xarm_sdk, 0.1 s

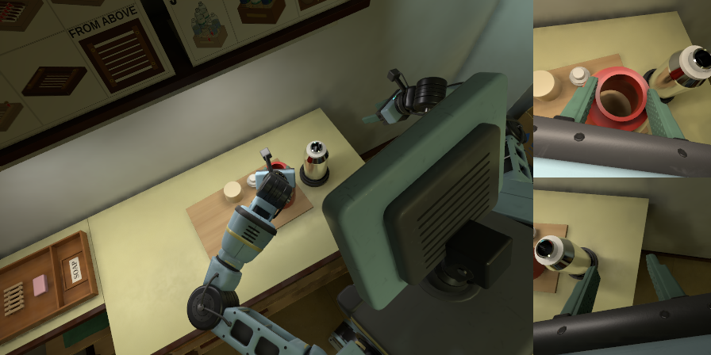R 509 -333 1087, 61 7 -79, 15 -99 3, 60. L 580 11 1031, 55 -43 -72, -61 -79 0, 60. Base. Camera 177 263 1853, 43 -23 -87, -62 -78 -10
right.set_servo_cartesian([508.8, -332.8, 1087.1, 177.9, -38.1, 9.8])
right.set_gripper_position(460)
left.set_servo_cartesian([580.4, 10.5, 1030.6, -179.7, -44.3, -38.0])
left.set_gripper_position(460)
base.move(0.0, 0.0, 0.0)

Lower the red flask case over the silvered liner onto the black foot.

right.set_servo_cartesian([508.9, -349.6, 1085.6, 174.5, -37.7, 19.4])
left.set_servo_cartesian([568.6, 1.0, 1080.7, -179.7, -44.3, -39.5])
left.set_gripper_position(383)
